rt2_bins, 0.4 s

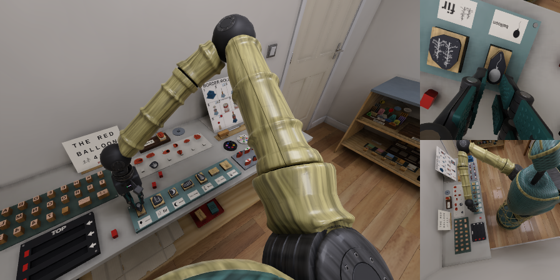R 601 -84 53, 0 0 -100, 11 99 0, 19. Base. Head -40 40. Camera 115 -55 683, 59 -49 -64, -64 -77 0

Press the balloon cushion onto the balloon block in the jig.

0 128 128 124 128 128 128 226 128 128 128 128 128
